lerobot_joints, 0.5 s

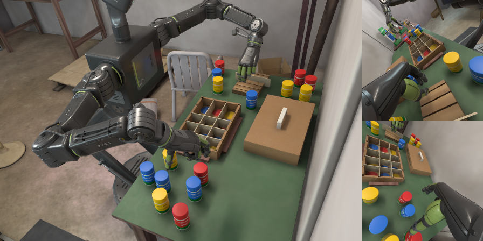R joints 93 77 -73 96 111 -77 -29, 451 -361 182, 0 0 -100, 65 76 0, 96, tips 15 -12 123, 24 105 124, 6 106 125, -10 40 67, -22 39 60. L joints 103 62 -106 93 136 -70 -74, 444 247 88, 0 -8 -100, 7 99 -8, 13, tips 15 -33 125, 24 -61 126, 6 -61 125, -10 -41 66, -21 -39 59. Torso joints 308. Base. Camera 750 -857 821, -39 65 -65, 89 44 -10
{"right_j1.pos": 93.5, "right_j2.pos": 77.2, "right_j3.pos": -73.2, "right_j4.pos": 96.3, "right_j5.pos": 110.9, "right_j6.pos": -77.4, "right_j7.pos": -28.6, "right_grip.pos": 100, "right_thumb_x.pos": 15.1, "right_thumb_y.pos": -12.3, "right_thumb_z.pos": 123.0, "right_index_x.pos": 23.7, "right_index_y.pos": 105.4, "right_index_z.pos": 124.3, "right_middle_x.pos": 6.1, "right_middle_y.pos": 106.3, "right_middle_z.pos": 125.3, "right_ring_x.pos": -10.2, "right_ring_y.pos": 39.8, "right_ring_z.pos": 66.6, "right_little_x.pos": -21.6, "right_little_y.pos": 38.8, "right_little_z.pos": 60.2, "left_j1.pos": 103.1, "left_j2.pos": 62.4, "left_j3.pos": -106.2, "left_j4.pos": 92.8, "left_j5.pos": 135.6, "left_j6.pos": -69.6, "left_j7.pos": -73.8, "left_grip.pos": 13, "left_thumb_x.pos": 14.8, "left_thumb_y.pos": -32.9, "left_thumb_z.pos": 124.6, "left_index_x.pos": 23.7, "left_index_y.pos": -60.6, "left_index_z.pos": 125.5, "left_middle_x.pos": 6.0, "left_middle_y.pos": -60.6, "left_middle_z.pos": 125.4, "left_ring_x.pos": -9.6, "left_ring_y.pos": -40.6, "left_ring_z.pos": 66.0, "left_little_x.pos": -21.4, "left_little_y.pos": -39.1, "left_little_z.pos": 59.5, "t1.pos": 307.5, "forward.pos": 0.0, "left.pos": 0.0, "turn_left.pos": 0.0}

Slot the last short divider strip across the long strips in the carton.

{"right_j1.pos": 93.3, "right_j2.pos": 77.3, "right_j3.pos": -73.3, "right_j4.pos": 96.5, "right_j5.pos": 110.9, "right_j6.pos": -77.1, "right_j7.pos": -28.7, "right_grip.pos": 100, "right_thumb_x.pos": 14.9, "right_thumb_y.pos": -12.0, "right_thumb_z.pos": 123.1, "right_index_x.pos": 23.1, "right_index_y.pos": 105.6, "right_index_z.pos": 124.3, "right_middle_x.pos": 5.9, "right_middle_y.pos": 106.3, "right_middle_z.pos": 125.3, "right_ring_x.pos": -10.4, "right_ring_y.pos": 39.9, "right_ring_z.pos": 67.0, "right_little_x.pos": -21.4, "right_little_y.pos": 38.8, "right_little_z.pos": 60.0, "left_j1.pos": 101.2, "left_j2.pos": 63.6, "left_j3.pos": -106.1, "left_j4.pos": 78.6, "left_j5.pos": 137.0, "left_j6.pos": -80.2, "left_j7.pos": -86.7, "left_grip.pos": 13, "left_thumb_x.pos": 14.9, "left_thumb_y.pos": -33.4, "left_thumb_z.pos": 124.1, "left_index_x.pos": 23.6, "left_index_y.pos": -60.2, "left_index_z.pos": 125.0, "left_middle_x.pos": 5.9, "left_middle_y.pos": -60.5, "left_middle_z.pos": 125.4, "left_ring_x.pos": -9.6, "left_ring_y.pos": -40.6, "left_ring_z.pos": 65.6, "left_little_x.pos": -21.1, "left_little_y.pos": -39.3, "left_little_z.pos": 58.8, "t1.pos": 309.2, "forward.pos": 0.0, "left.pos": 0.0, "turn_left.pos": 0.0}
